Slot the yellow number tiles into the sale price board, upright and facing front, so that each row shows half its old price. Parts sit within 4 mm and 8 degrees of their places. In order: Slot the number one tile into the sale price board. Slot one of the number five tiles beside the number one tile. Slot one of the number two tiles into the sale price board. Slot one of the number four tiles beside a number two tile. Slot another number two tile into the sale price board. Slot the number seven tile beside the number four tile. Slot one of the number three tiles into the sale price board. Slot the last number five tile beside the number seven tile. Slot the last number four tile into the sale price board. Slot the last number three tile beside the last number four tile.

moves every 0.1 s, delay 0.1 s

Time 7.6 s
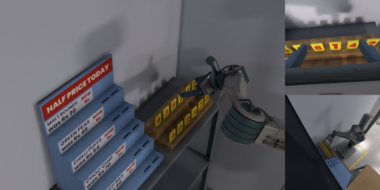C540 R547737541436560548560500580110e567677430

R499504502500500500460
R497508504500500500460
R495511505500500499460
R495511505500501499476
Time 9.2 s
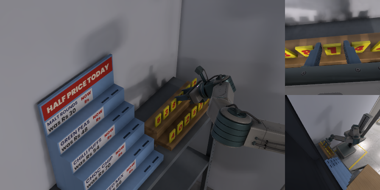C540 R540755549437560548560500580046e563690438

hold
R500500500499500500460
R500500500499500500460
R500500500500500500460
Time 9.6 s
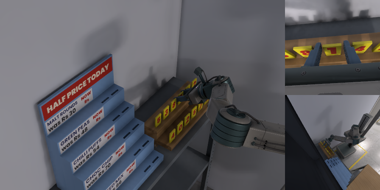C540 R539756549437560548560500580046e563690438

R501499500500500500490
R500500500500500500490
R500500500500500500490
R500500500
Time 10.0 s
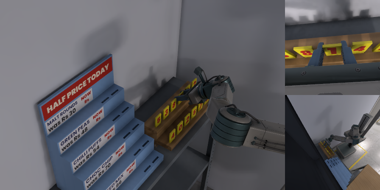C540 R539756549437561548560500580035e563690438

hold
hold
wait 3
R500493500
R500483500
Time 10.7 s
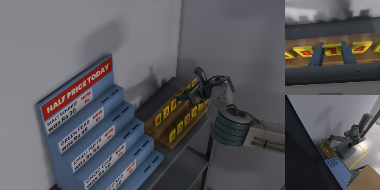C540 R539756549437561548560500580035e563690438

R499469499e505482494
R497460497e507477491
R491453492e510471485
R484451486e513468479
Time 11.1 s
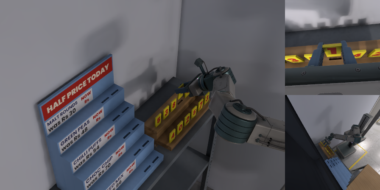C540 R538743548437561548560500580035e565684436

R475455478e513474473
R469461473e512480469
R465466470e511485469
R464468469e511487471
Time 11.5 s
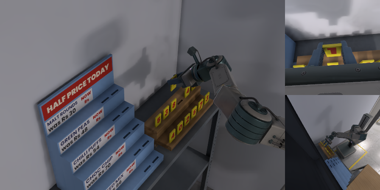C540 R528725539437561548560500580035e570673426

R464470468e511490473
R463469468e510492476
R462470468e509494479
R461471469e507497483
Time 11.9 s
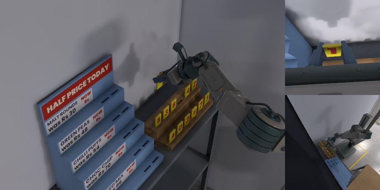C540 R513713527437561548560500580035e574668415

R460474469e504501486
R459475470e500506489
R457477470e497509492
R455480470e495512496
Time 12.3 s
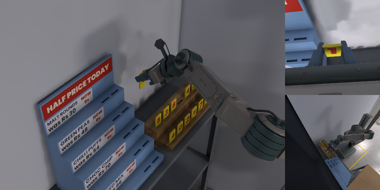C540 R496702514437561548560500580035e576668409

R454482471e492514501
R454484472e490516506
R456487475
R460490477
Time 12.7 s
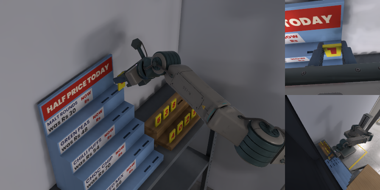C540 R477695503437561548561500580035e573674409

R469492483
R479495488
R490497495
hold
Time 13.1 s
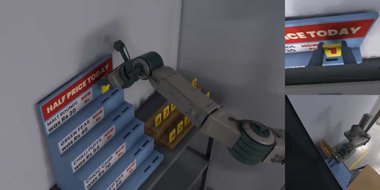C540 R466693497437561548560500580035e569679414

hold
hold
R501505499
R501512497
R500517496
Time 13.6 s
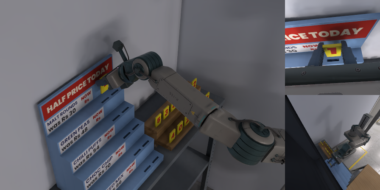C540 R466693496436560548560500580035e569679414

R500517497
R500514499
R500511500
R500510499
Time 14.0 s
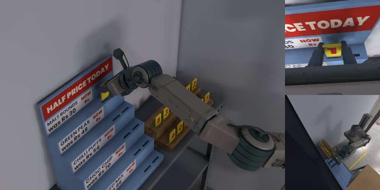C540 R466699495436560548560500580035e569681411

R500511500
R500512500
R500512500
R500508500
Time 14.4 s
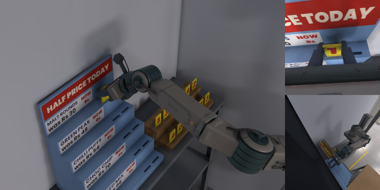C540 R465704495436560548560500580035e569683410

hold
hold
hold
hold
R501500500500500500510
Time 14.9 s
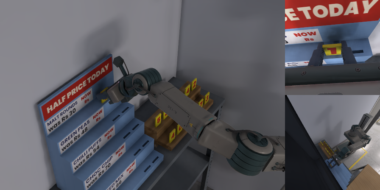C540 R465706495436560548560500580035e569684409

R501500500500500500506
R500500500
hold
hold
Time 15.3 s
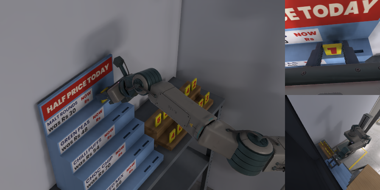C540 R465706495436560548560500580041e569684409

hold
hold
R506497496
R512495492
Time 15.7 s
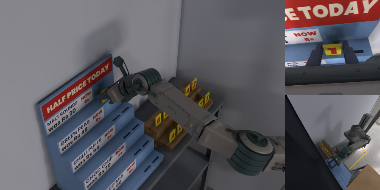C540 R465706495436560548560500580041e569684409

R523492486
R532494484500500500505e517489468
R540506490e518490468
R544520499e517491473
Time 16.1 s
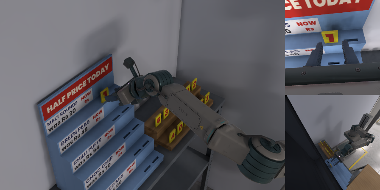C540 R475704490436560548560500580046e573680400

R544531508e514493480
R543534511e511495485
R541536513500500499500e506499490
R540537514e502503494
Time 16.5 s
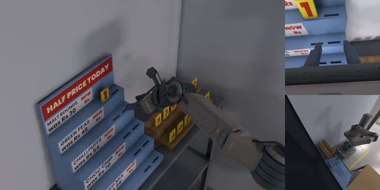C540 R493716492436560548560500580046e580677391

R537538517e497510498
R535538521e491517503
R531539525e486521508
R528538528e483524513
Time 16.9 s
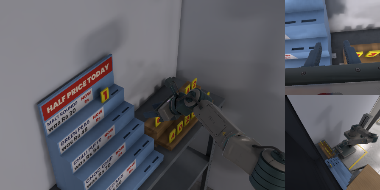C540 R508731499436560548560500580046e579680390

R522536528e482526517
R517531526e483525519
R512523521
R508516514
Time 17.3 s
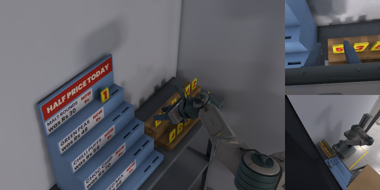C540 R516745510437561548560500580046e572690396

R504508507
hold
hold
hold
R498504502
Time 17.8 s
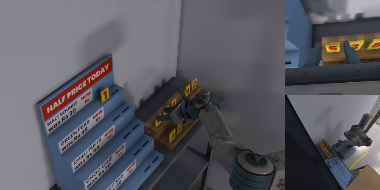C540 R518748513437561548560500580046e570694399

R495509503
R493514505
R492515505
R493514505
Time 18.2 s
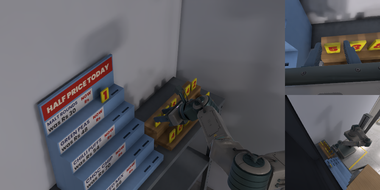C540 R516751514437561548560500580046e569696400

R494512504
R497507503
hold
hold
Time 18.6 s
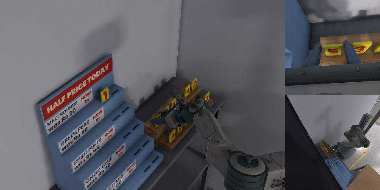C540 R514756515437561548560500580046e567699402

R500499499500500500460
R500500499500500500460
R500500500500500500465
hold
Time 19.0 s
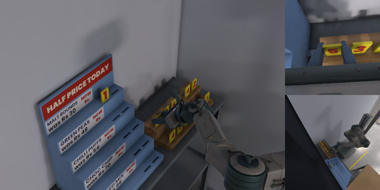C540 R514756515437561548560500580035e567699402

hold
hold
R500493500
R500484500e502491499
R500471500e504481499
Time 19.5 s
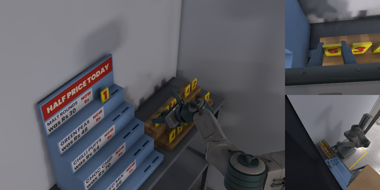C540 R514754515437561548560500580035e567699402

R498462499e506474500
R494454498e509466500
R488450496e511464500
R481449494e511467500
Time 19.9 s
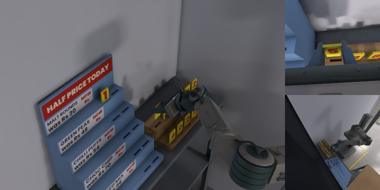C540 R512738515437561548560500580035e570689402

R476451492e510473501
R471455491e507480502
R468456490e505485504
R467457489e503488506
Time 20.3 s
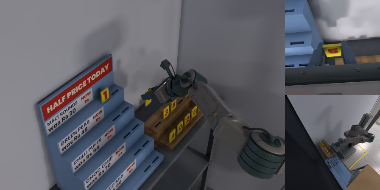C540 R502719512437561548560500580035e574678402

R467457489e501492508
R466457489e498494511
R465460490e495498514
R464470492e492503517
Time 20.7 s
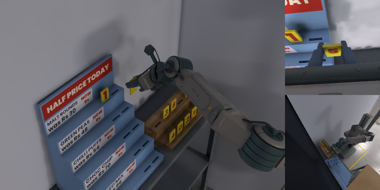C540 R488702507437561548560499580035e574674405

R464480495500499501500e489508521
R469491498
R478497500
R489501500
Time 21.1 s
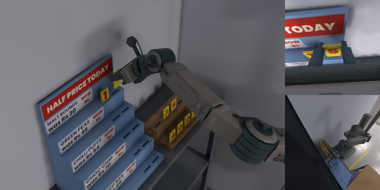C540 R475695506436561547560500580035e571676413

hold
R500500500500500500500
hold
hold
R501505500
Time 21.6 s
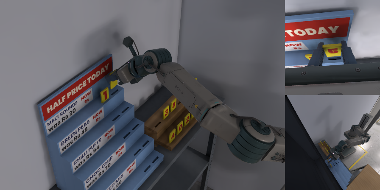C540 R473695506436561547560500580035e570678415

R502510500
R502513499
R501511499
R500509500
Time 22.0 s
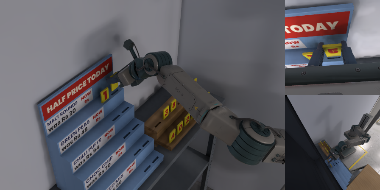C540 R473698506436561547560500580035e570678413

R500509501
R500510501
R500510500
R500511500
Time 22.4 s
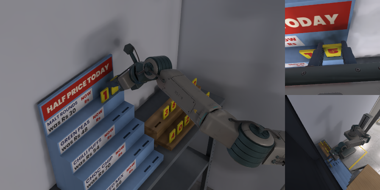C540 R473702506436561547560500580035e569680413

R500511500
R500507500
hold
hold
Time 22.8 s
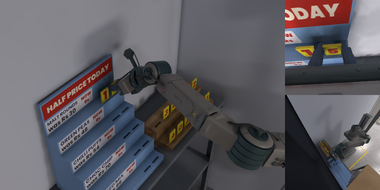C540 R473706506436561547560500580035e569681412

R500501500500500500510
R500501500500500500506
hold
hold
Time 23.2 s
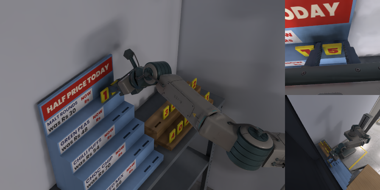C540 R473706505436561548560500580043e569681412

R501499501
hold
hold
hold
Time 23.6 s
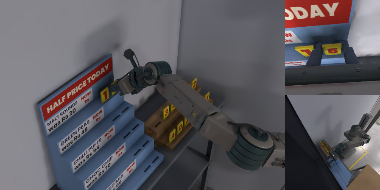C540 R473706506436561548560500580041e569681412

R505497496
R512494491500500500505
R524491485
R534494483e516487470
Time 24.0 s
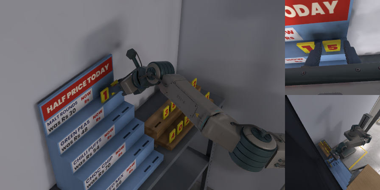C540 R476705503436560547560500580046e570680409

R542505489499500499500e517489470
R546519498
R547529506
R547532508
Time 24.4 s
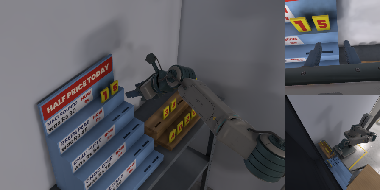C540 R493708500436561547559500580046e577675398

R546532509e506501489
R546533509e502506491
R546533509e500508493
R546532509e497510496
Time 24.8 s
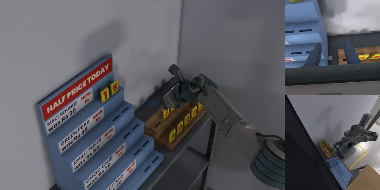C540 R512721503436561547559500580046e579675393

R545533510e494513500
R544533512e490516504
R541535515499501499500e486520511
R539536519
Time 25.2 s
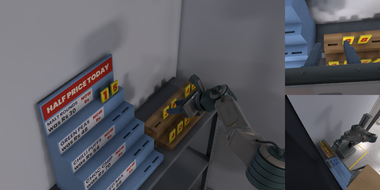C540 R530734507437561547560500580046e577680393

R534538524
R530538527
R524536528
R519533527500500500500
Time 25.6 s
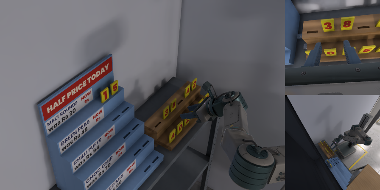C540 R544750516437562547560500580046e569689402

R513525521e487524526
R508516515
R504507507
hold
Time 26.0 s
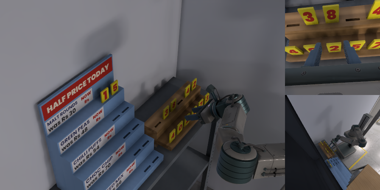C540 R549759524437562547560500580046e564698413

R500501500
hold
hold
R498504501
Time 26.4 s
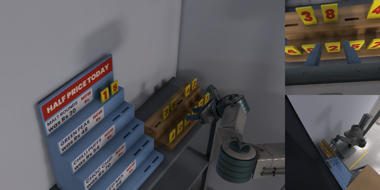C540 R549759524437562547560500580046e564699414

R495509503
R493514505
R493515506
R493514505
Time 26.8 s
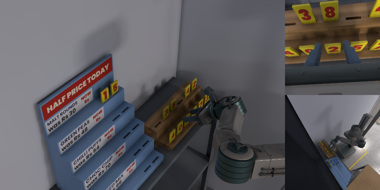C540 R547763526437562547560500580046e563701415

R494512505
R497507503
hold
hold
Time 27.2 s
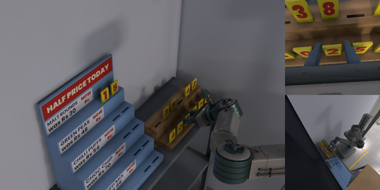C540 R545767527437562547560500580046e562705417

R500500500501500500460
R500500500501500500460
R500500500500500500490
R500500500500500500490
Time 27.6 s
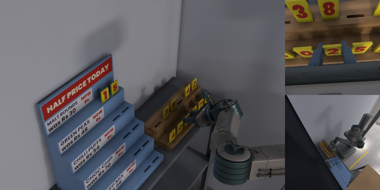C540 R545767527437562547560500580035e562705417

R500500500500500500490
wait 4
R500492500
R500483500
R499470499
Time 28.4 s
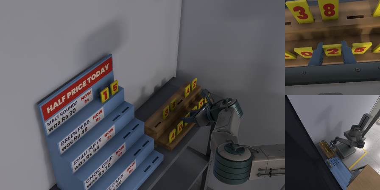C540 R545765527437562548560500580035e562704417

R497460497e506473492
R491452492e510467486
R484450487e514465480
R475454480e517467473
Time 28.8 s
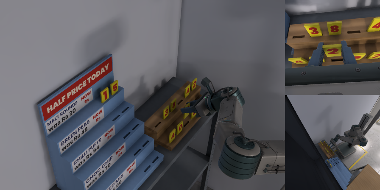C540 R542749525437562547560500580035e565694413

R469460475e519472470
R465464471e519479470
R463467470e519483472
R461469470e518484476
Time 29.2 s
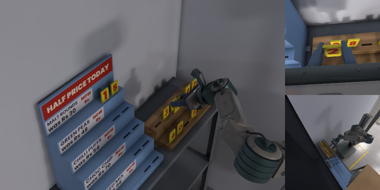C540 R529733515437562547560500580035e572682402

R459471471e515488481
R457473473e512491485
R455476474e508495491
R453479475e503499495
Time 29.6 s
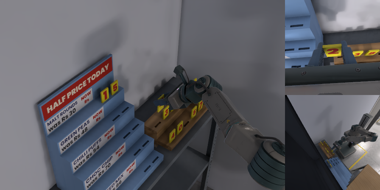C540 R512721504437562548560499580035e578677393

R451481476e499503499
R449483478e494508504
R449486480e490512508
R451488482e488513511
